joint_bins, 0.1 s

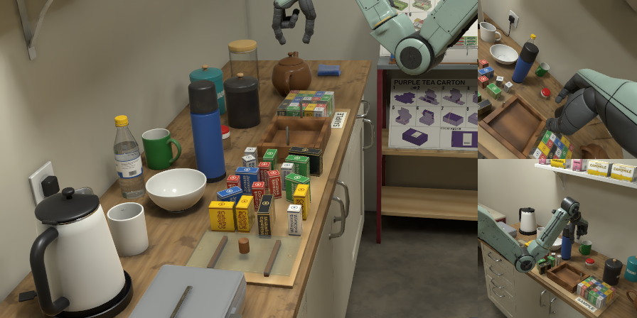R joints 36 31 114 21 -110 -20, 585 -267 319, 1 -1 -100, 100 -5 1, 27, tips 20 23 149, 20 85 150, 8 52 89, -14 48 80. Torso joints 786. Camera 598 1454 776, 9 -90 -42, -99 -5 -9

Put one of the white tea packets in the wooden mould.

119 123 134 121 129 134 51 128 128 128 128 129 128 128 129 129 128 128 129 128
